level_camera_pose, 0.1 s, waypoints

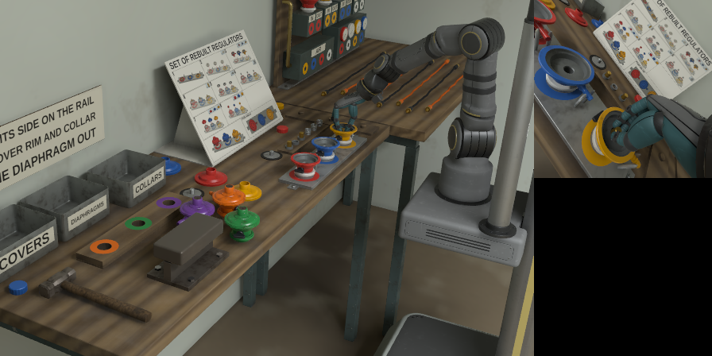R 250 793 2044, 0 100 0, -95 0 30, 5, tips 13 30 104, 20 47 105, 4 48 105. Base. Camera 850, 2 42 91, 100 -4 0
R562698761500600500405500530005t500500500i500500500m500500500 B500500500

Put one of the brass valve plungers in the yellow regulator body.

R562698761500600500405500531000t500507498i499495499m500496499 B500499500
